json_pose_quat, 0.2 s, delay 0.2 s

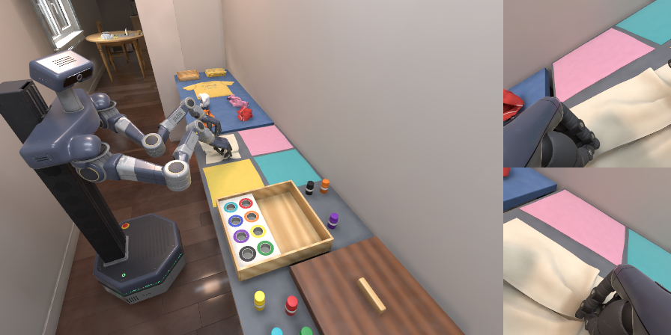R 597 -24 16, 4 17 -99, 100 -5 3, 0, tips 8 47 118, 20 44 123, 4 65 124, -12 53 120, -28 86 110. L 605 135 32, 4 -17 -98, -100 4 -5, 0, tips 12 -46 121, 22 -48 125, 3 -50 125, -13 -51 122, -27 -53 109. Base. Camera 373 -1054 750, 28 73 -63, 93 -36 -1
{"right": {"position": [0.597, -0.024, 0.016], "rotation": [0.046, -0.723, -0.686, -0.072], "gripper": 0.000, "thumb": [0.008, 0.047, 0.118], "index": [0.020, 0.044, 0.123], "middle": [0.004, 0.065, 0.124], "ring": [-0.012, 0.053, 0.120], "little": [-0.028, 0.086, 0.110]}, "left": {"position": [0.605, 0.135, 0.032], "rotation": [0.044, 0.689, -0.719, 0.078], "gripper": 0.000, "thumb": [0.012, -0.046, 0.121], "index": [0.022, -0.048, 0.125], "middle": [0.003, -0.050, 0.125], "ring": [-0.013, -0.051, 0.122], "little": [-0.027, -0.053, 0.109]}, "base": [0.000, 0.000, 0.000]}

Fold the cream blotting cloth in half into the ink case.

{"right": {"position": [0.597, -0.024, 0.026], "rotation": [0.047, -0.723, -0.686, -0.072], "thumb": [0.016, 0.045, 0.120], "index": [0.020, 0.038, 0.120], "ring": [-0.012, 0.054, 0.121], "little": [-0.028, 0.088, 0.110]}, "left": {"position": [0.606, 0.135, 0.035], "thumb": [0.013, -0.043, 0.122], "index": [0.023, -0.050, 0.126], "middle": [0.003, -0.051, 0.125]}}
